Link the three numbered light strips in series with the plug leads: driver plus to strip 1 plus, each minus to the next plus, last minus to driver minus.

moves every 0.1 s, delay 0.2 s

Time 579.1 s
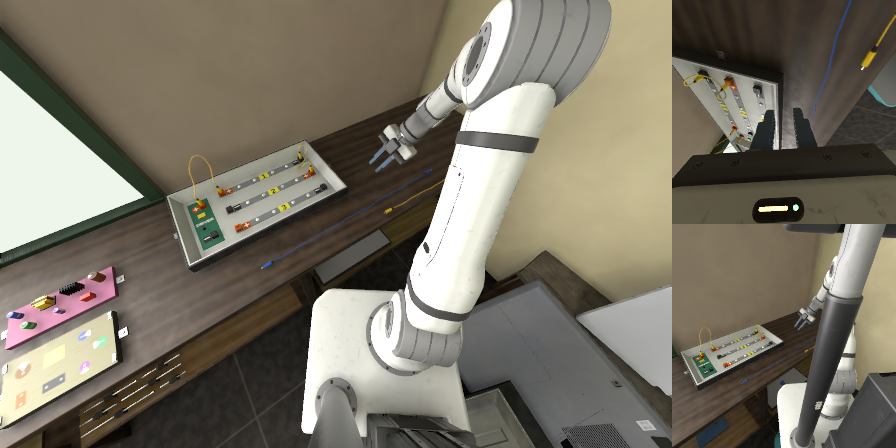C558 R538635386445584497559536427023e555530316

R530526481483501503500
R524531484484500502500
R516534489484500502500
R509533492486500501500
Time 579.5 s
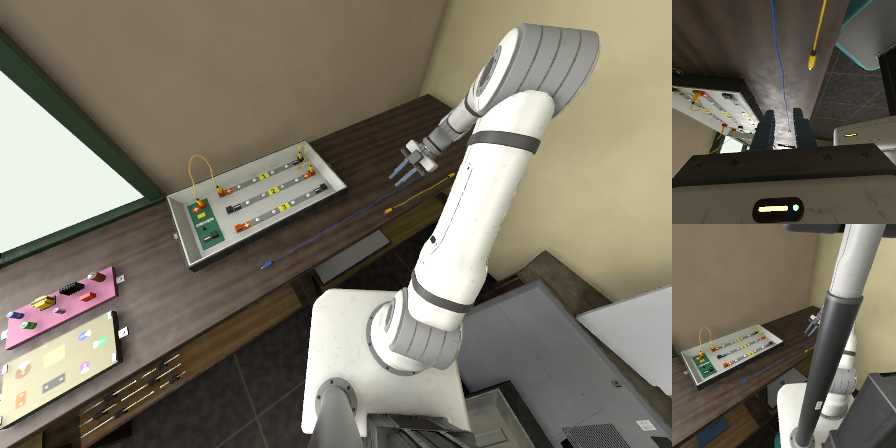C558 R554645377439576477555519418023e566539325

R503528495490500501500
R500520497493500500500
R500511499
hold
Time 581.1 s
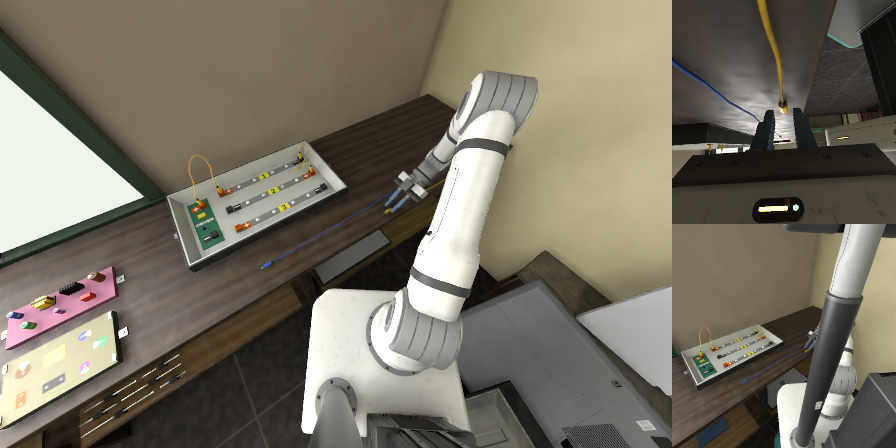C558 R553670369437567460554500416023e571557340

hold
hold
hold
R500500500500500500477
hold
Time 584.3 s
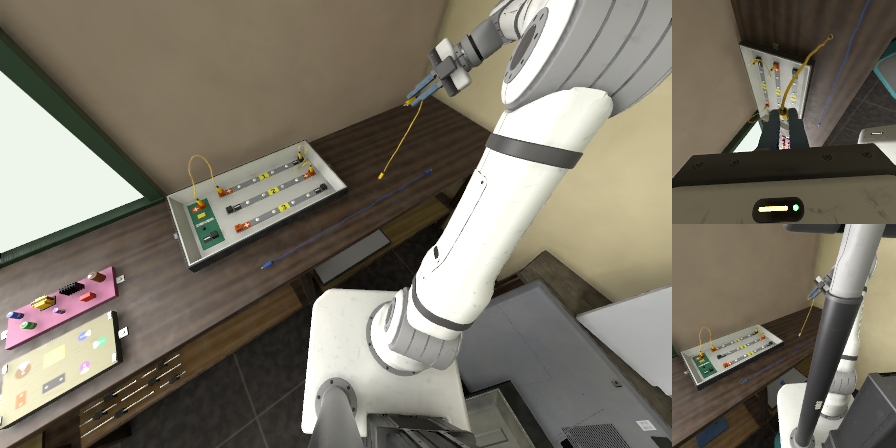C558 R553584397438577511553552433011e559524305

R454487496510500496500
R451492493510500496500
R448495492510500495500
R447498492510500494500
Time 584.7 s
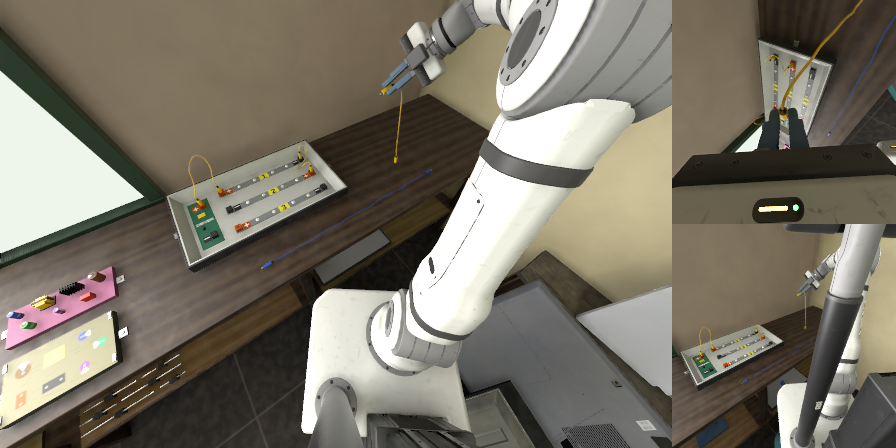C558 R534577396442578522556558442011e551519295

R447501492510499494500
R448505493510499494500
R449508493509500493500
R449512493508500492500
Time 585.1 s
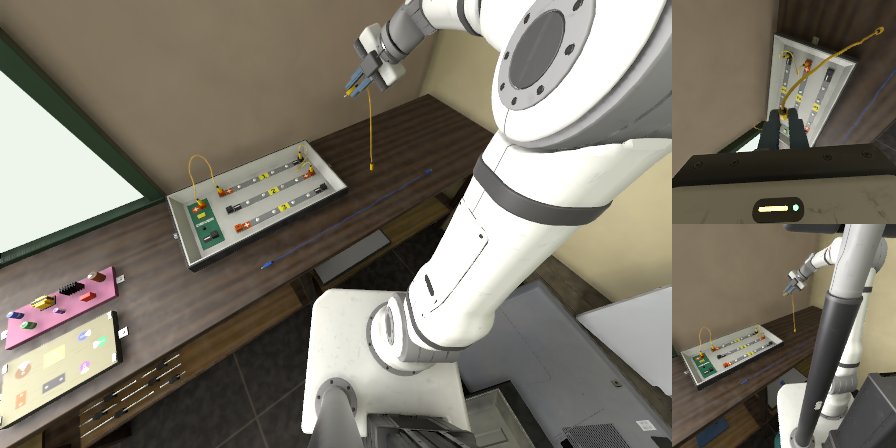C558 R513577393448579533561561450011e544515283

R450516494508500492500
R452520495508499492500
R453524495508499492500
R455528496507499491500
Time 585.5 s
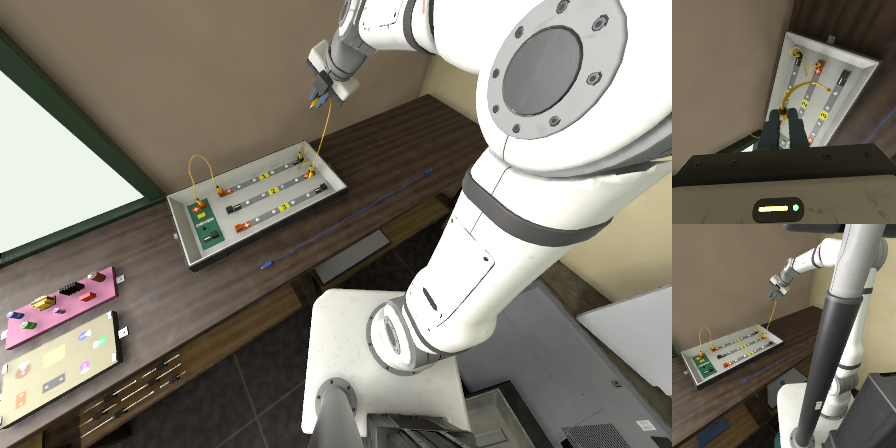C558 R488583390458579544569559459011e539514278

R457531496506500491500
R459533496506500491500
R459534495506499490500
R460535494505499489500
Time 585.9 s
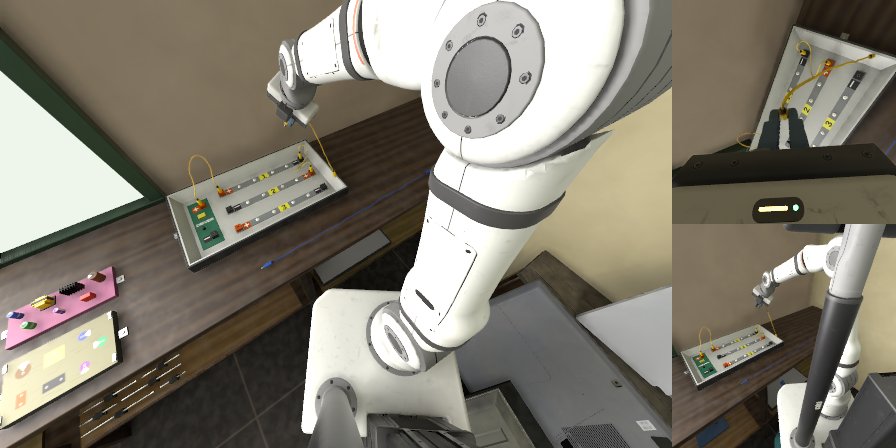C558 R471594388468580551577554465011e532516282

R460534493505500489500
R461534491504500490500
R461533490504500490500
R461533489503500489500
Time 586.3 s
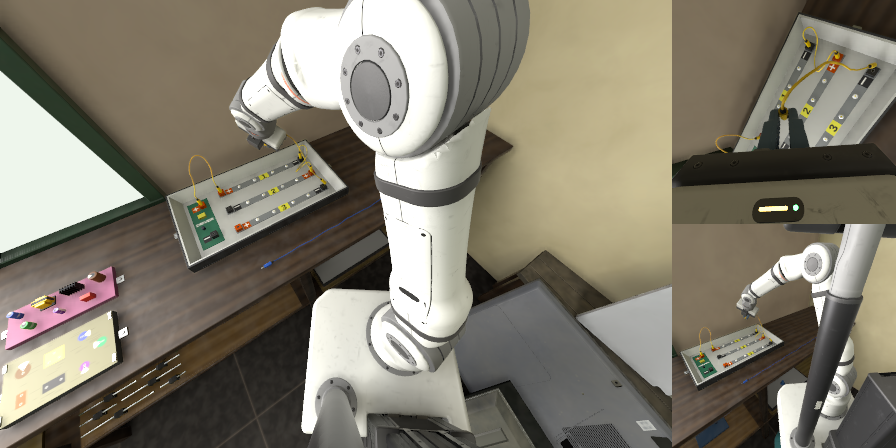C558 R451611385482579558586542470011e519520290

R461533487503500489500
R462533486503499489500
R463533485502499489500
R463534484502500489500
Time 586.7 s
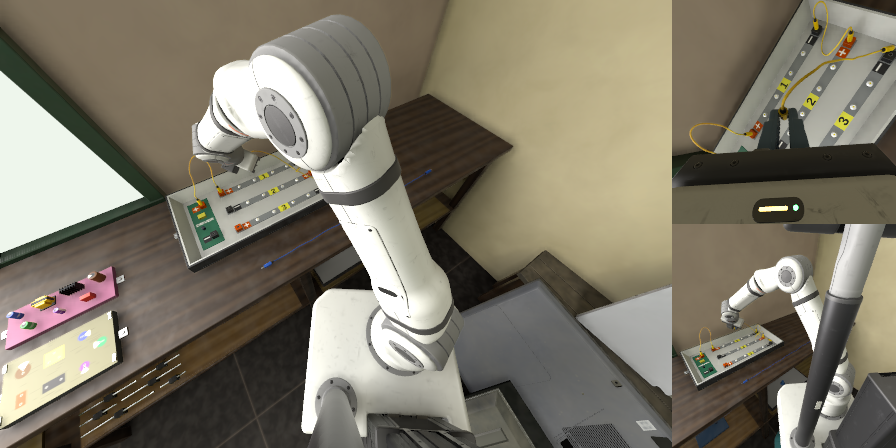C558 R434626380495578562592529471011e501529296

R463535484501500488500
R465536485501500488500
R468538486501500489500
R474537488500500491500
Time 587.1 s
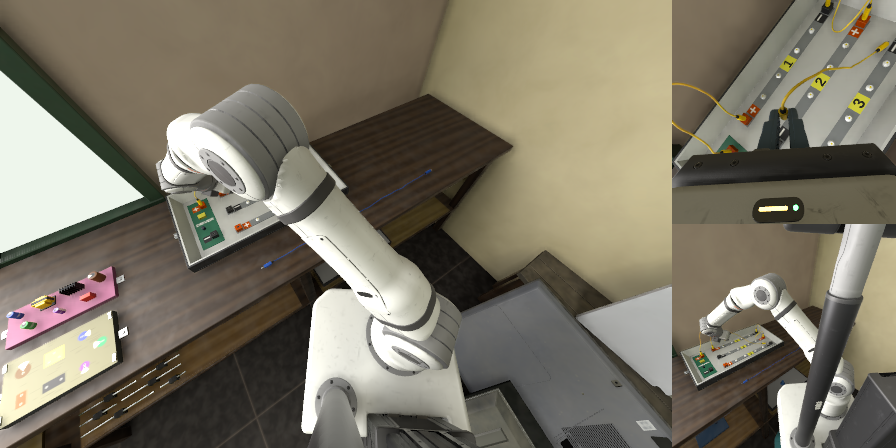C558 R417641373509577564595512472011e482543298

R480533491500500494500
R487526495500499497500
R493519497
R498509499
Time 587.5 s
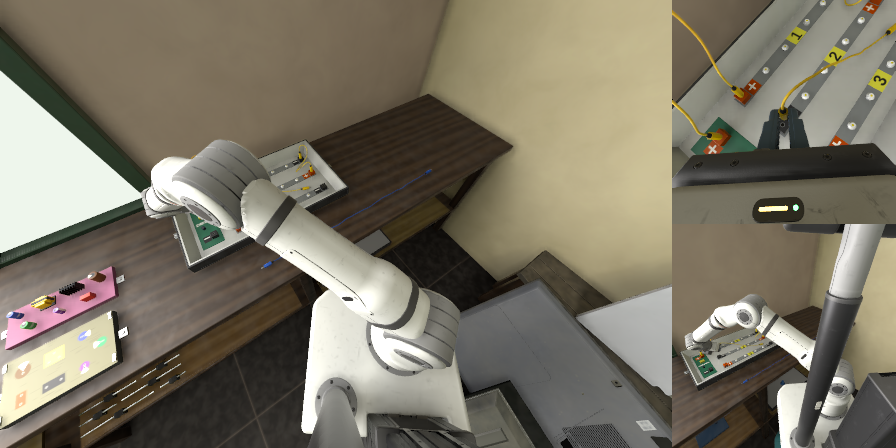C558 R407655369518575564596501472011e467560298

hold
hold
R500500500
R500501500
R500503500
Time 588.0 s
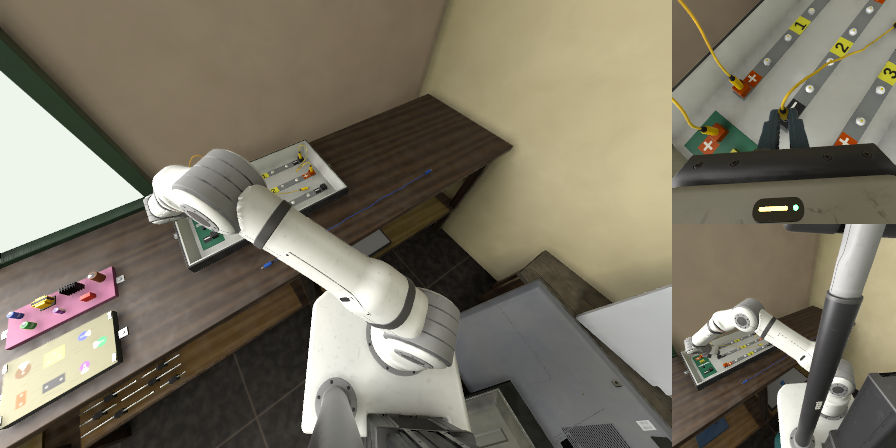C558 R405660368518575564596501473011e464564298

R500506499
R500508499
R500509500
R500510500
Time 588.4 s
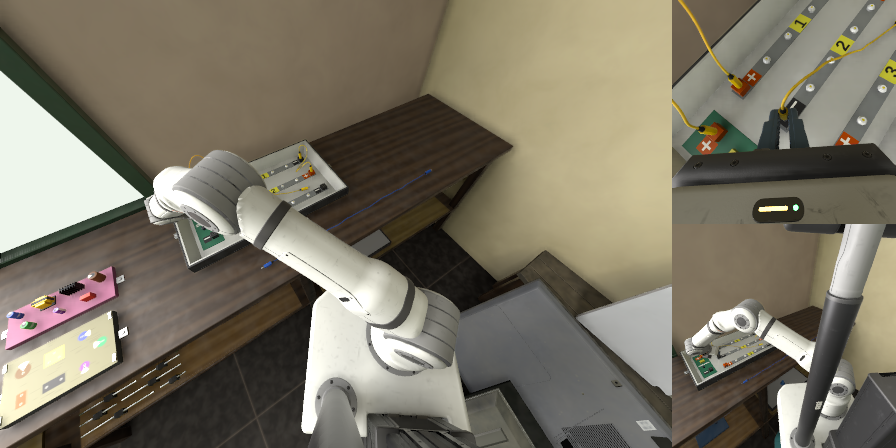C558 R405662368518575564596500473011e464565299

R500512500
R500514499
R500514499
R500512499
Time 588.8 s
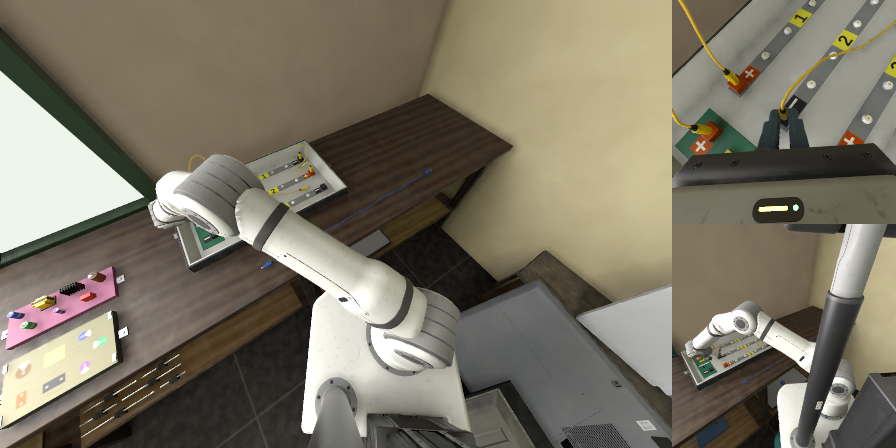C558 R405665368518574565596501473011e462567299

hold
hold
R500505499
R500500499
R500498499
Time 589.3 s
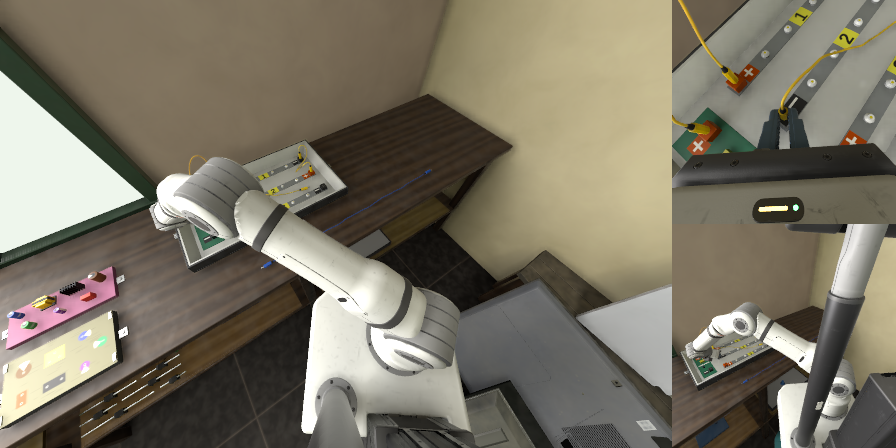C558 R405666369518573566596501473011e462568299

hold
hold
R500498499500501500512
hold
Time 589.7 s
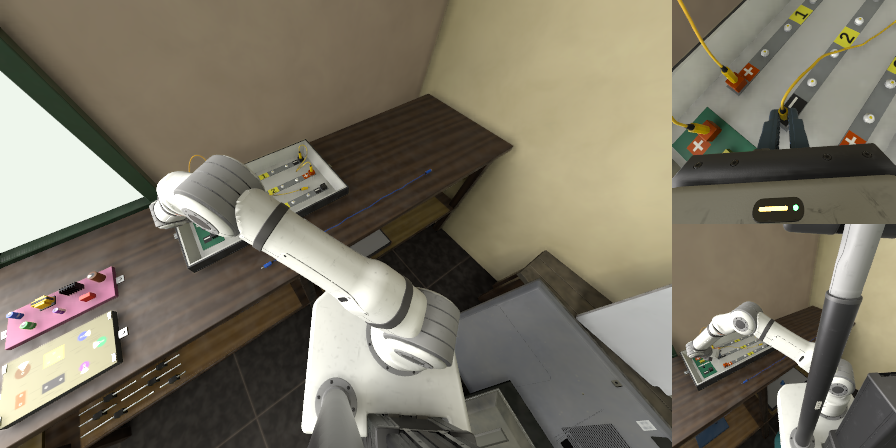C558 R405666368518574564596500473011e463567299

hold
R500499499
hold
hold
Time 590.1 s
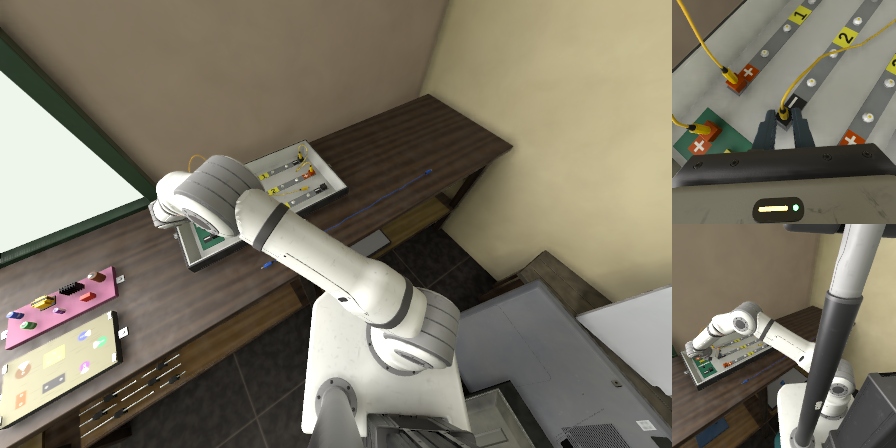C558 R405665368518574564596501472019e463567299

hold
hold
R499492495
R498483489500499499500
R498478486499496495500
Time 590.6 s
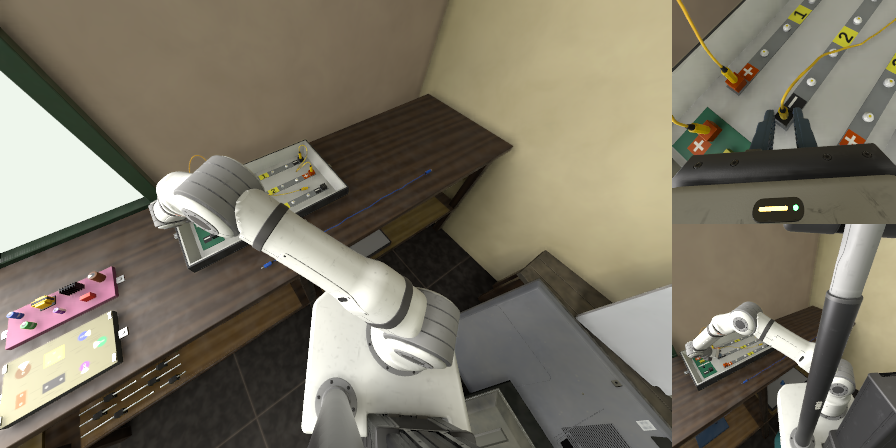C558 R405666368518574564596500472023e463567299

R499478486497493490500
R501479487496492486500
R503478488496491485500
R505477489496490485500
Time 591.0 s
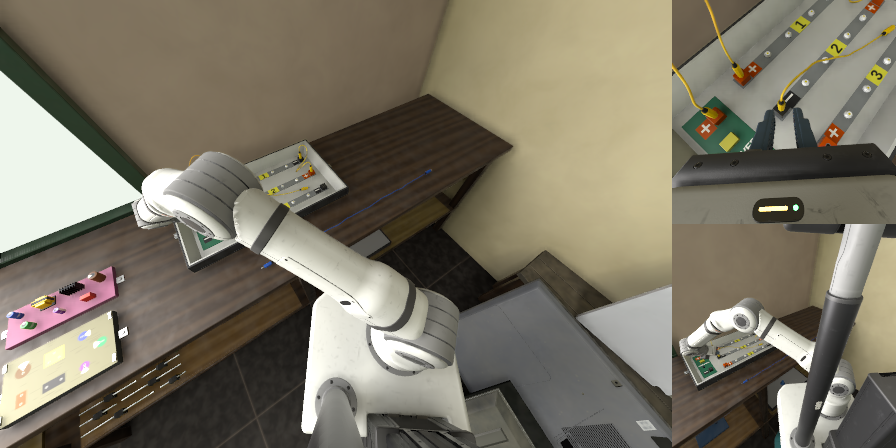C558 R405657363520574564597493478023e464562295

R507477491495490485500
R511477494495491485500
R514478497495491485500
R517481500494491485500
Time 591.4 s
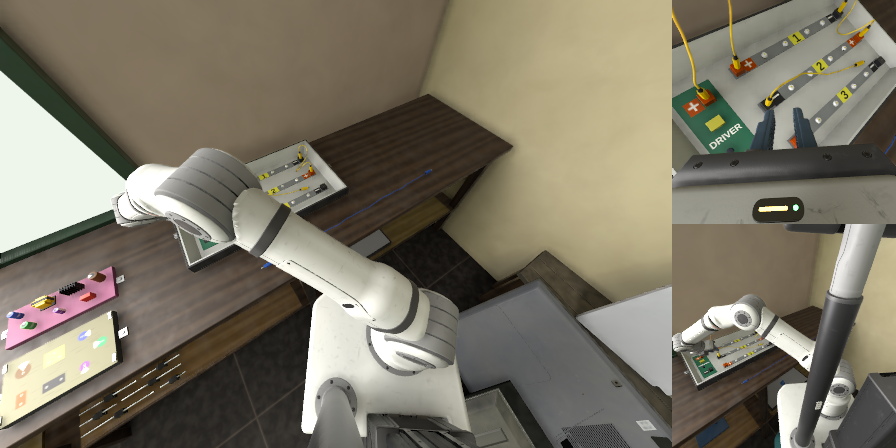C558 R407646357529573562594467495023e465558292

R519484504493491485500
R521487507493491486500
R523489509492491486500
R523491510492491486500
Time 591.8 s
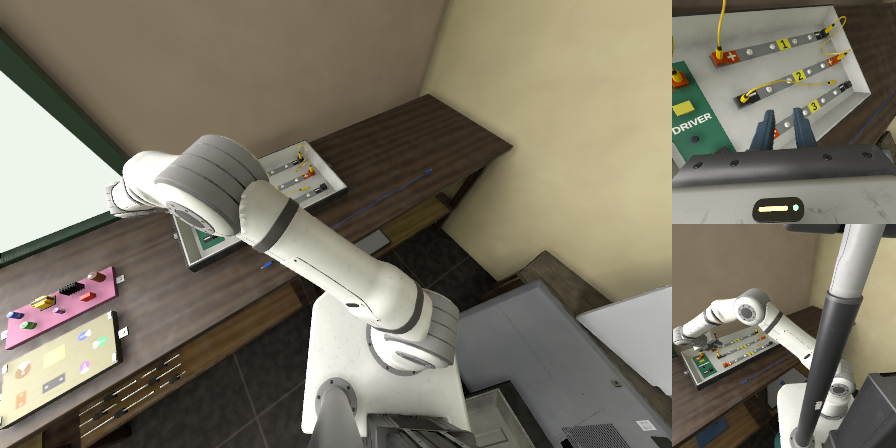C558 R414639358536571561585449510023e469553292

R522493512492491486500
R522495513492491486500
R522496513491492487500
R522497514490492487500
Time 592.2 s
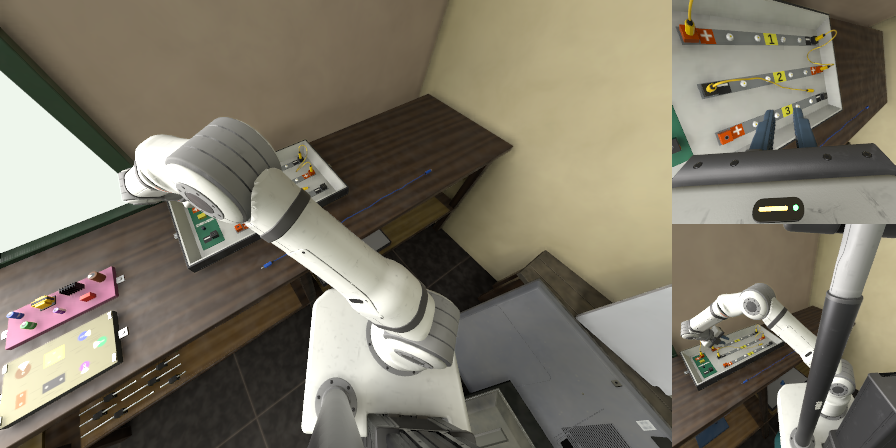C558 R425635363543570557568433530023e473550294

R521498515490491487500
R521499515490491487500
R521499514490492487500
R521500514489492488500
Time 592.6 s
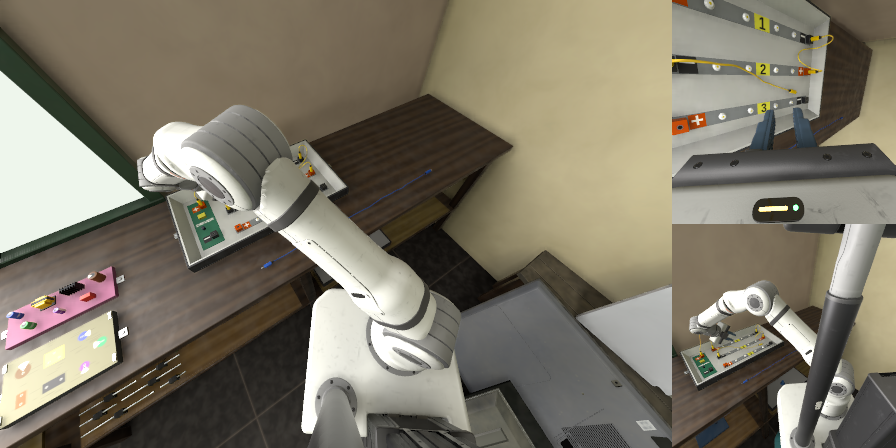C558 R434634369550569553549427549023e476549298

R521502515489492488500
R521503515489492489500
R520504514488492489500
R520505514488491489500
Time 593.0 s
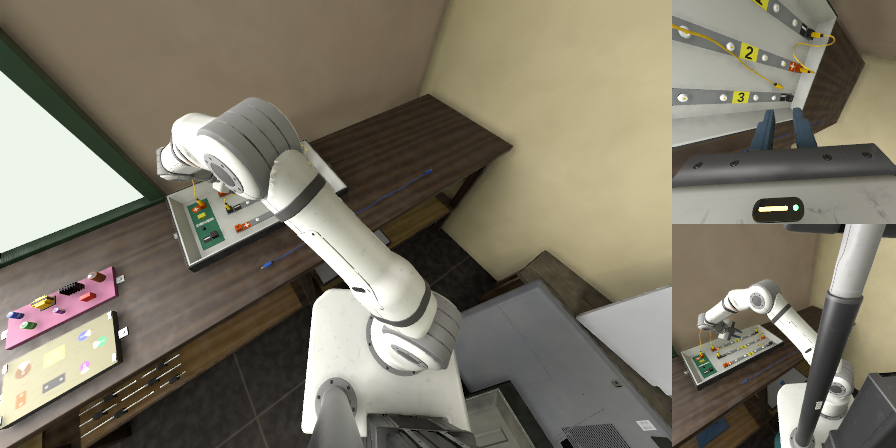C558 R444634376556567548528430565023e478549303

R520506514488491489500
R519509513487492490500
R518511513487493490500
R517512513487492490500
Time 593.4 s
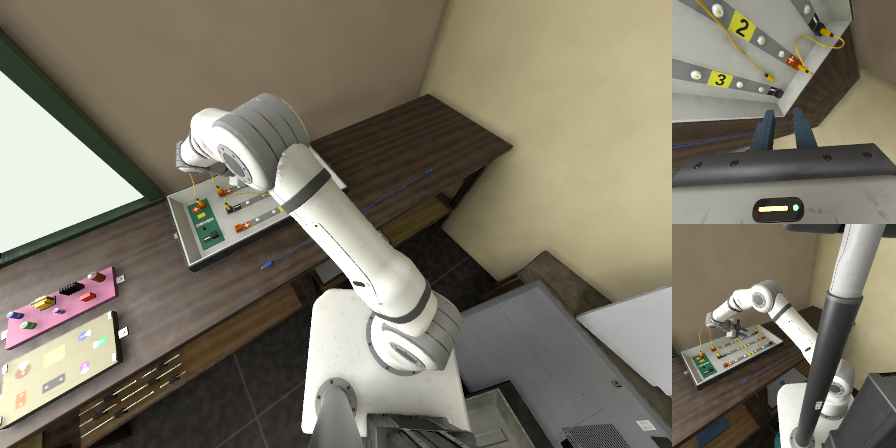C558 R451636381561566544510439579023e480550308

R516513512486492491500
R515516510486492491500
R514518510486492492500
R511520509486492492500
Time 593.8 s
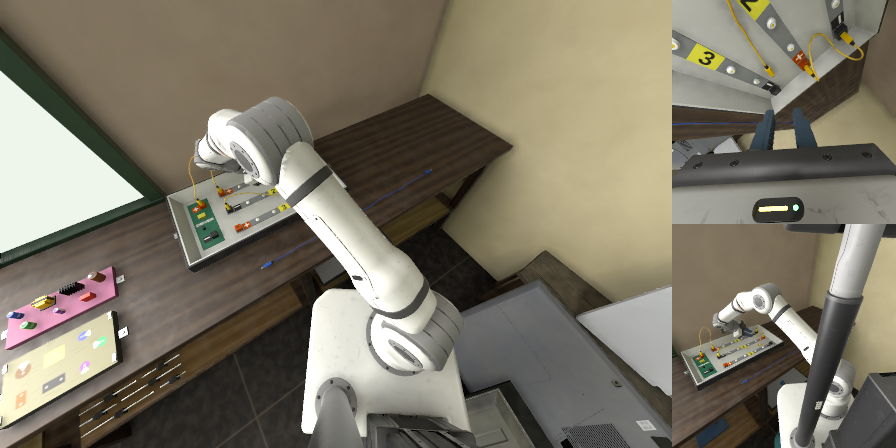C558 R460643387566565537490459591023e481555314

R510521507485492492500
R508523506485492492500
R506522505486493493500
R504520503488495495500
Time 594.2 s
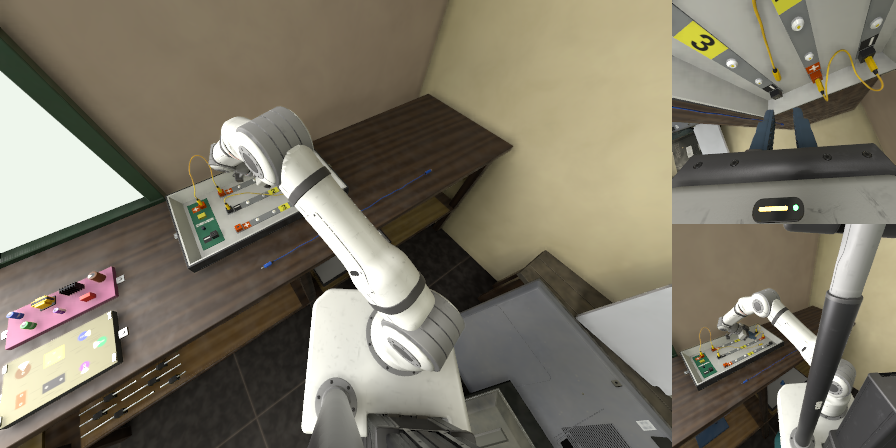C558 R465652391570564530475483595023e480561320

R503516502492496497500
R502509501496497498500
hold
hold
